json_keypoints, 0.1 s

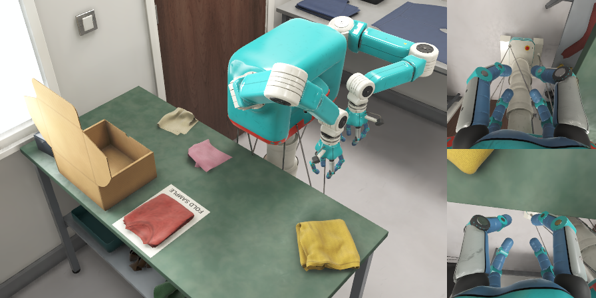R 312 -183 129, 0 1 -100, -77 64 0, 42, tips 0 -28 123, 28 0 123, 0 28 123, -28 0 123. L 288 14 129, 0 -1 -100, 76 -65 1, 42, tips 0 28 123, 28 0 123, 0 -28 123, -28 0 123. Base. Camera 908 -1292 1257, -53 55 -64, 74 67 -3
{"right": {"points": [312.1, -183.9, 248.9, 336.1, -203.0, 128.8, 288.0, -163.3, 129.0], "thumb": [0.0, -27.9, 123.0], "index": [27.6, 0.0, 123.3], "middle": [0.0, 27.9, 123.4], "ring": [-27.8, 0.0, 123.3]}, "left": {"points": [287.8, 15.1, 249.3, 311.4, -5.7, 129.4, 264.7, 34.6, 129.1], "thumb": [0.0, 27.5, 123.1], "index": [27.8, 0.0, 123.4], "middle": [0.0, -27.6, 123.1], "ring": [-28.0, 0.0, 123.2]}, "base": [0.0, 0.0, 0.000]}

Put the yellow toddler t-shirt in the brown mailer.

{"right": {"points": [310.6, -184.4, 249.3, 334.9, -203.5, 129.2, 286.7, -163.7, 129.4], "thumb": [0.0, -28.2, 122.6], "index": [27.7, 0.0, 122.7], "middle": [0.0, 28.4, 123.4], "ring": [-27.3, 0.0, 123.3]}, "left": {"points": [286.1, 14.5, 249.7, 310.1, -6.3, 129.9, 263.3, 34.1, 129.5], "thumb": [0.0, 28.4, 122.9], "index": [28.5, 0.0, 123.0], "middle": [0.0, -27.7, 123.1], "ring": [-28.4, 0.0, 123.3]}, "base": [-3.5, 5.5, -0.099]}
